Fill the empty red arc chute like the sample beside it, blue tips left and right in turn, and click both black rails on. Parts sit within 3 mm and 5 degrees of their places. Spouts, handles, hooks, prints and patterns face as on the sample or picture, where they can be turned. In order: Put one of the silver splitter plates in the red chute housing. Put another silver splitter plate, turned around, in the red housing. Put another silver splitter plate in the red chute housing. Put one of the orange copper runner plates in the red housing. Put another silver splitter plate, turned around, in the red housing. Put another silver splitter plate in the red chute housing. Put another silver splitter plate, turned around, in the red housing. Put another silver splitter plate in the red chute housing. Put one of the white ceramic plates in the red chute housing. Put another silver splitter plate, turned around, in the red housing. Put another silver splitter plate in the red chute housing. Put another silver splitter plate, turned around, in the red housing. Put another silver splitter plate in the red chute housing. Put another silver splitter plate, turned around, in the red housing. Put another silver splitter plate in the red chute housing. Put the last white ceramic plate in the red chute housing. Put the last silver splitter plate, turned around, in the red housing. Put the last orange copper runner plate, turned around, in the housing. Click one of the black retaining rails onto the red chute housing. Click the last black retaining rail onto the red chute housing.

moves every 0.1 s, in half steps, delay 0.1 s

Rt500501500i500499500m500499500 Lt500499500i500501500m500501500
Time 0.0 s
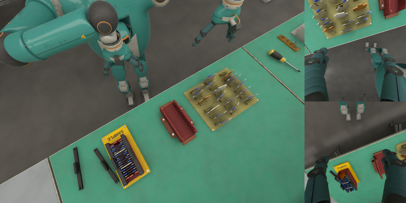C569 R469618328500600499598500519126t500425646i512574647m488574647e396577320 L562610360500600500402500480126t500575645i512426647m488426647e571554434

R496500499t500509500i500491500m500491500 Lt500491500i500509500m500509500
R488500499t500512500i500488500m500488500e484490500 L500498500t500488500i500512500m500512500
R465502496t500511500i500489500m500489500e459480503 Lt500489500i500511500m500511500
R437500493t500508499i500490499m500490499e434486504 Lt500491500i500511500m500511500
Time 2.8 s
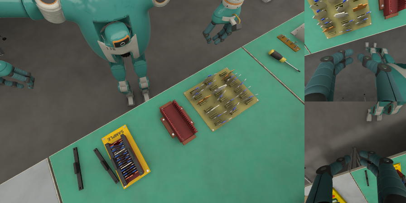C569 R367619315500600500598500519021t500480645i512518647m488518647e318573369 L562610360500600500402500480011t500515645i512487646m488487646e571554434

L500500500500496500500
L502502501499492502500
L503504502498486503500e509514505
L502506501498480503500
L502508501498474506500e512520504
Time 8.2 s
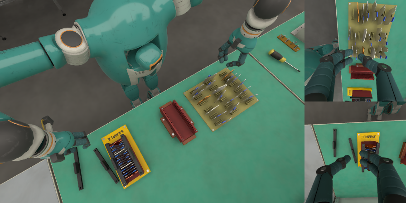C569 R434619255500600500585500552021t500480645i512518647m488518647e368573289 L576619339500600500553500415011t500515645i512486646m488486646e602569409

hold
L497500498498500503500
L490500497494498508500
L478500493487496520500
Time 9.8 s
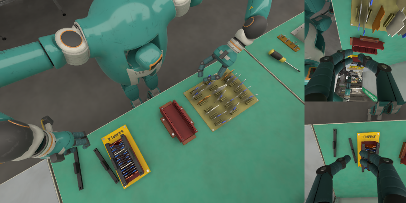C569 R434619254500600500585500552021t500480645i512518647m488518647e369573288 L557640331447577464560505420011t500515645i512486646m488486646e602580423

L500578500
L501552498
L500528500500500500500
L500510500
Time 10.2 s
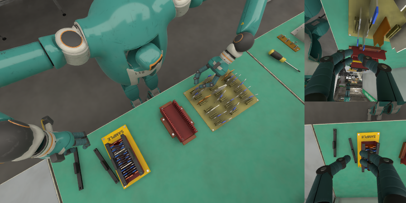C569 R434619254500600500585500553021t500480645i512518647m488518647e369573288 L557653331446577464560505420011t500515645i512486646m488486646e604583420

L500502500
hold
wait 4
L503504500
L507510498
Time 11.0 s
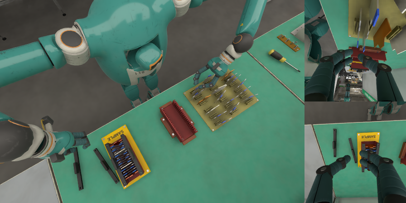C569 R434619254500600500585500552021t500480645i512518647m488518647e369573288 L557653331446577464560505420011t500515645i512486646m488486646e604583420

L506518499
L503524500
L503532500
L501534498
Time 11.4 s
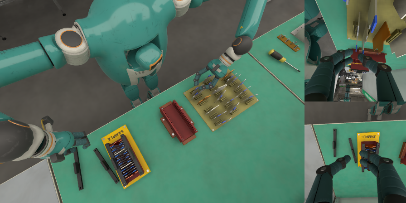C569 R434619254500600500585500553021t500480645i512518647m488518647e369573288 L558657331446577464560505420011t500515645i512486646m488486646e605586419

L500528500
L500518500
L500508500
hold
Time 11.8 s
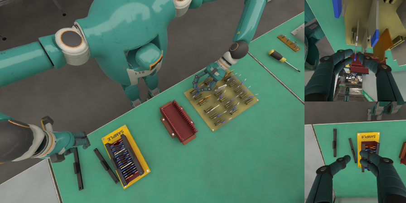C569 R434619254500600500585500553021t500480645i512518647m488518647e369573288 L558663331446577465560505420011t500515645i512486646m488486646e605588418

hold
hold
Lt500495500i500504500m500504500
hold
Lt500495500i500504500m500504500
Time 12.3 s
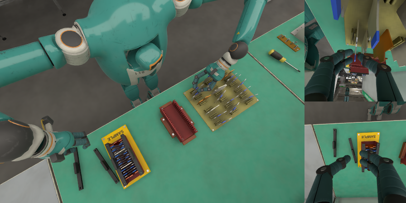C569 R434619254500600500585500552021t500480645i512518647m488518647e369573288 L558663331447577465560505420006t500512646i512489646m488489646e605588418

Lt500495500i500505500m500505500
Lt500495500
Li500505500m500505500
Lt500495498i500503499m500503499
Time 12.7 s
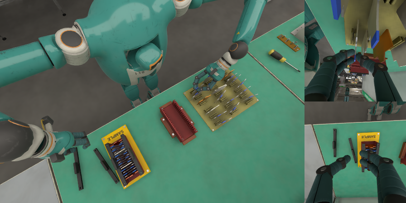C569 R434619254500600500585500553021t500480645i512518647m488518647e369573288 L558663331447577465560505420000t500508646i512492647m488492647e605588418

Lt500487493i500510495m500510495
Lt500478487i500516491m500517491
Lt500476485i500518490m500519490
Li500519490m500519490
hold
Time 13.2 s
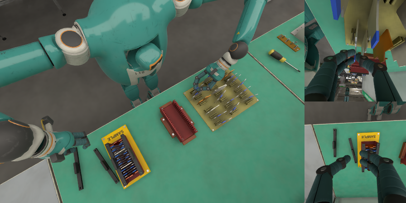C569 R434619254500600500585500553021t500480645i512518647m488518647e369573288 L558663331447577465560505420000t500506645i512493646m488493646e605588418

L500494500
L500484500
L498458499
L494426498
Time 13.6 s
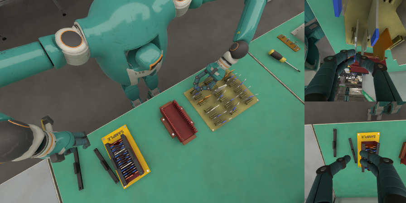C569 R434619254500600500585500553021t500480645i512518647m488518647e369573288 L558660331447577465560505420000t500506645i512493646m488493646e605586419

L477412484501502498500
L450422463503506500500
L420446443504510498500e509492411
L403476429504510498500e505500377
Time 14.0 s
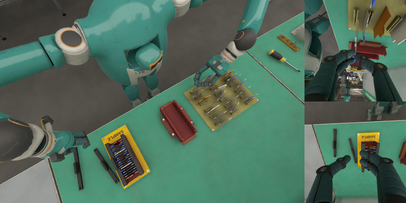C569 R434619255500600500585500553021t500480645i512518647m488518647e369573288 L550643325446577467558506419000t500506645i512493646m488493646e605582410

L394492422504510498500e496506359
L394500422504510498500e481506353
L405498430504510498500
L425498446503508500500
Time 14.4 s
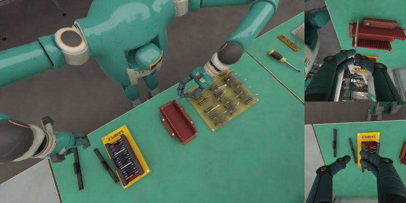C569 R434619254500600500585500552021t500480645i512518647m488518647e369573288 L527641308445579474551508414000t500506645i512493646m488493646e602583379

L453498466
L478500486
L495500496
hold
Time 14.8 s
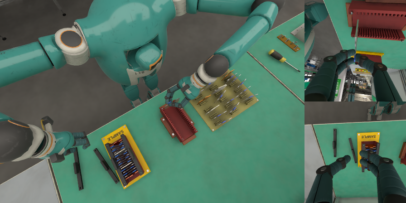C569 R434619254500600500585500553021t500480645i512518647m488518647e369573288 L518641301444580476549508413000t500506645i512493646m488493646e599583371

hold
hold
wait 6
L498504496
L497512495498498499500
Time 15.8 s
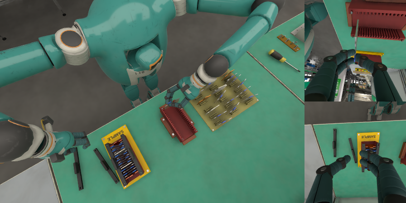C569 R434619254500600500585500553021t500480645i512518647m488518647e369573288 L518641301444580476549508413000t500506645i512493646m488493646e599583371

L498522496
L498526499
L500528500
L500524500
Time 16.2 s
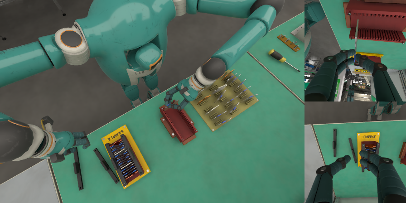C569 R434619254500600500585500553021t500480645i512518647m488518647e369573288 L518646301445580475550507414000t500506645i512493646m488493646e598586370

L500518500
L498512499
L500510500499500502500
L502510501498500503500
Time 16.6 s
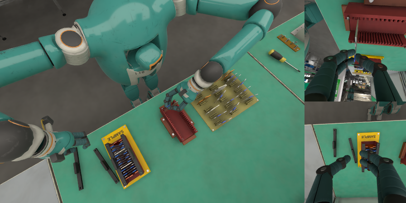C569 R434619254500600500585500553021t500480645i512518647m488518647e369573288 L518650300445580475550507414000t500506645i512493646m488493646e599588370

L503516502498500503500
L503522502498500503500
L502530501499500504500
L503532500
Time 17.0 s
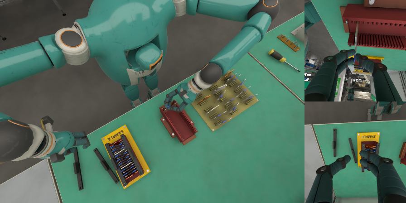C569 R434619254500600500585500553021t500480645i512518647m488518647e369573288 L518654301443578474550507413000t500506645i512493646m488493646e599592371

L503532500
L500528500
L499520502
L500510500
